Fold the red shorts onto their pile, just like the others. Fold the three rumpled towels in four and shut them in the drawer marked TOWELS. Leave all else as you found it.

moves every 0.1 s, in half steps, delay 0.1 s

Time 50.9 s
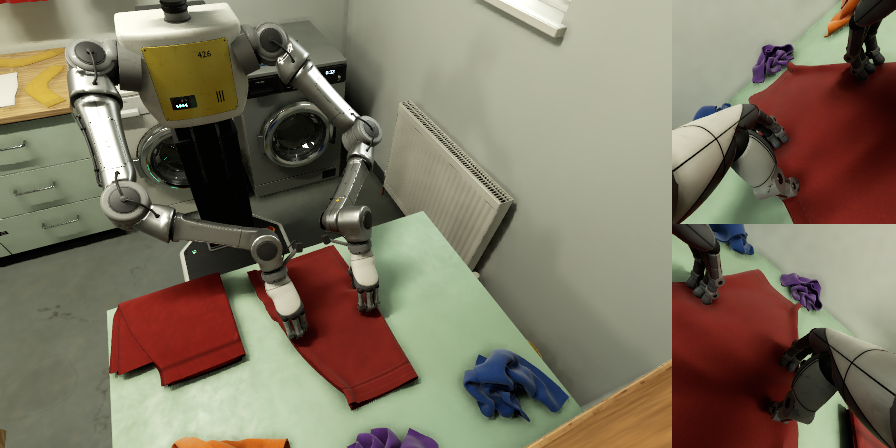C549 R479732368500600500548500412056t513515634i525587635m507588635r489585632e380663406 L525732388501600499469501595055t513485634i524413636m506414635r489413631e526673500

Ri500495500r500495500 Lt501496500i500505500m500505500r500505500
Rt501504500i500495500m500496500r500495500 Li500505500m500505500r500505500
Rt501504500i500495500m500496500r500494500 Lt501496500i500505500m500505500r500505500
Ri500495500m500496500r500494500 Li500505500m500505500r500505500
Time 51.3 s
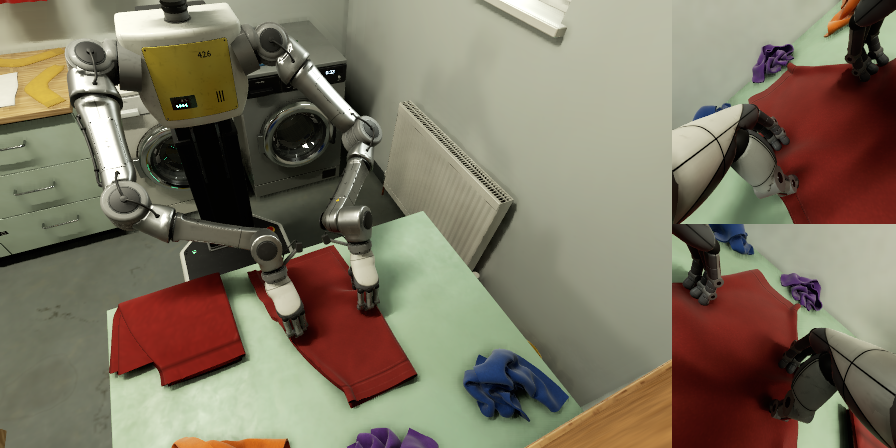C549 R479732368500600500548500412049t513518634i525583635m507583635r489579632e380663406 L525732388501600499469501595047t513482634i524418636m506419635r489418631e526673500

Rt501504500i500495500m500496500r500494500 Lt501496500i501505500m500505500r499505500
Ri500495500m500496500r500494500 Lt501496500i500506500m500505500r499505500
Rt501504501i500495500m500496501r500494500 Li500506500m500505500r500505500
Ri500495500m500496501r500494500 Lt501496500i500506500m500505500r500505500
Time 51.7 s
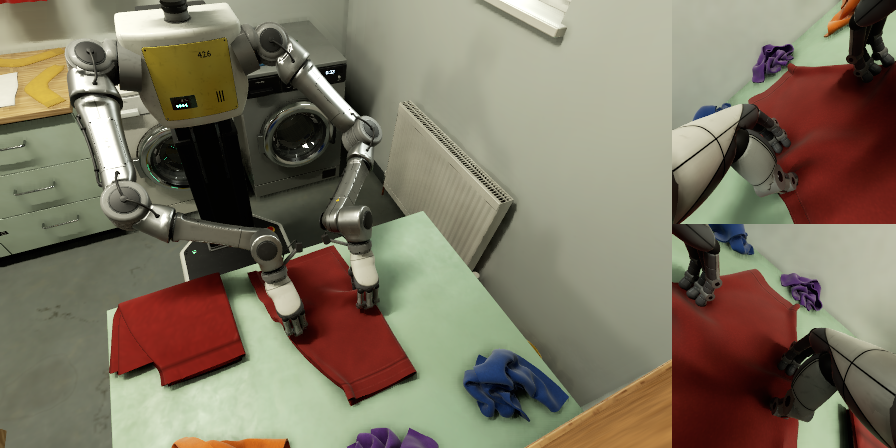C549 R479732368500600500548500412043t514520634i525579635m507579635r489572632e380663406 L525732388501600499469501595039t514478634i525423636m506424635r488424631e526673500

Rt501505500i500495500m500496500r500494500 Lt501496500i500506500m500505500r500505500
Rt501506500i500494500m500495500r500494500 Lt501496500i500506500m500505500r500505500
Rt501507500i500494500m500495500r500494500 Lt501496500i500506500m500505500r500505500
Rt501506500i500494500m500495500r500494500 Lt501496500i500507499m500505500r500505500
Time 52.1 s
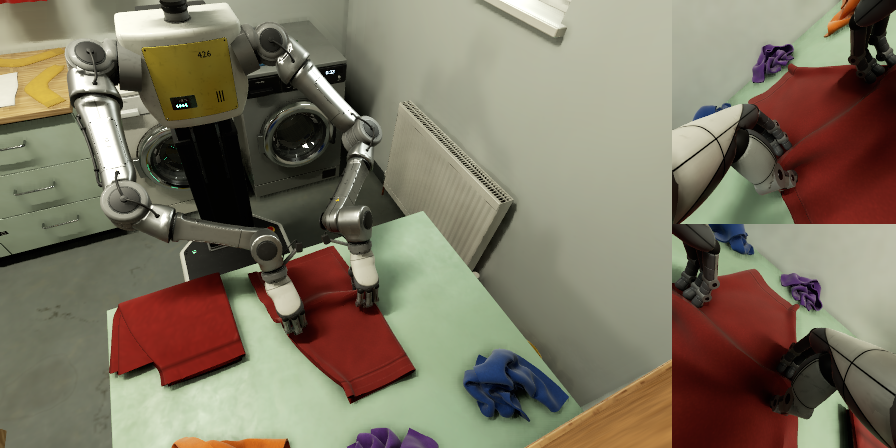C549 R479732368500600500548500412034t514524634i525574636m507574635r489565632e380663406 L525731388501600499469501595030t514475634i525429636m506429635r489429631e526673500

Rt501507500i500494500m500495500r500494500 Lt501495500i500507499m500505500r500505500
Rt501507500i500494500m500495500r500494499 Lt501495500i500507499m500505500r500505500
Rt501507499i500493499m500495500r500494499 Lt501495500m500505500r500505500
Rt501507499i500493499m500495500r500494500 Lt501495500i500505500m500505500r500505500
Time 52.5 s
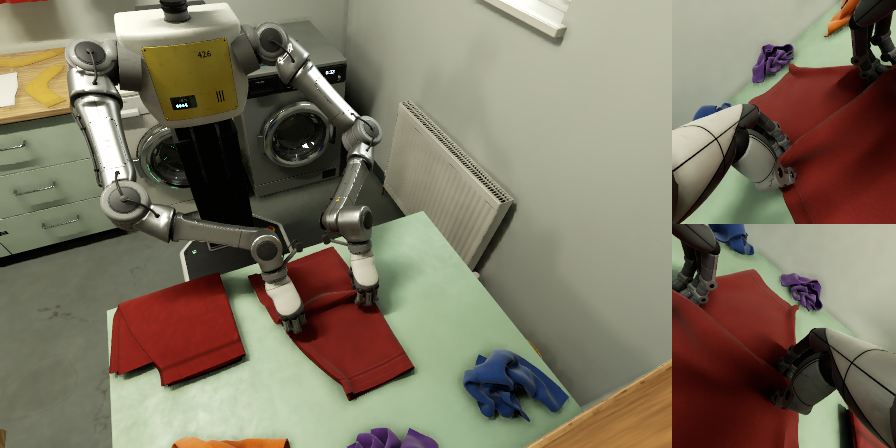C549 R480731368500600500548500412022t515529635i525567636m507568635r489558632e380663406 L525732388501600499469501595020t515471634i525436635m506435635r489435631e526673500

Rt501507500i500493500m500495500r500495500 Lt501494500i500505500m500505500r500505500
Rm500495500r500496500 Lt501494500i500505500m500505500r500505500
Rt501506500i499494500m500495500 Lt501494500i500506500m500506500r500506500
Rt501508499i499492499m500495500 Lt501493500i500506500m500506500r500506500
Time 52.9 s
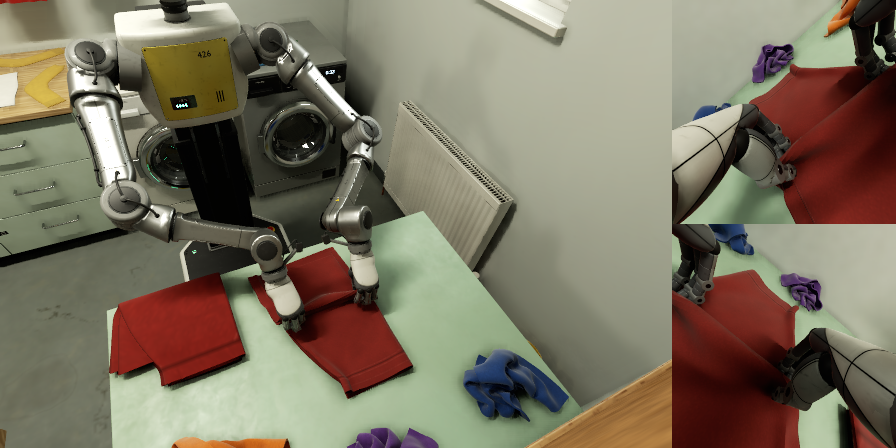C549 R480731368500600500548500412012t516534635i526562636m507562635r489553632e380663406 L525731388501600500469501595012t515468635i525440636m506440636r489440632e526673500

Rt501505499i499492499m500495500 Lt501496499i499507499m500507499r500506499
Rt501504499i500491498m499494500 Li499507498m500507499r500506499
Ri499497499m499494500 Lt502485496i498508497m500505497
Ri499498499m500493499 Lt504468489i496516493m499508495r500503500
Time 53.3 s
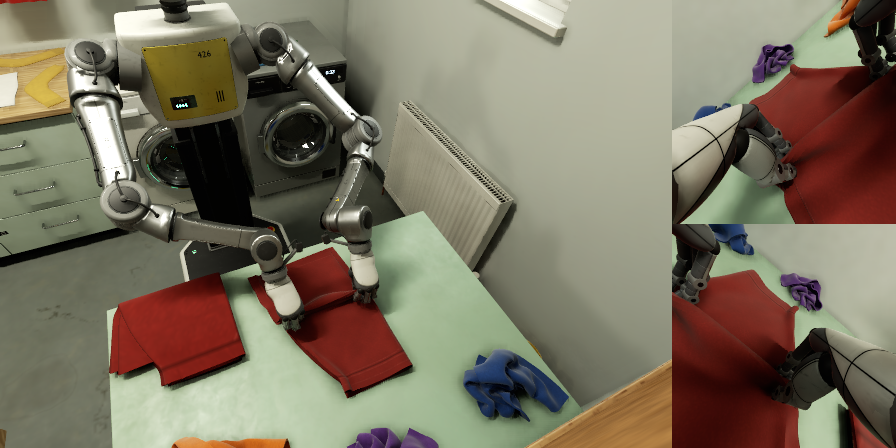C549 R480731368500600500548500412008t516533635i526557636m507558636r489552632e380663406 L525731388501600500469501595008t515469635i525445636m507444637r489447631e526673500

Rt502513497i498493498m500496498 Lt506454480i494523489m499512493
Rt504530489i496483493m499492495 Lt507453476i493525487m499514492
Rt506544480i494475489m499488493 Lt506454476
Rt507547476i493473486m499486492 Lt506454476i493526487m498515492
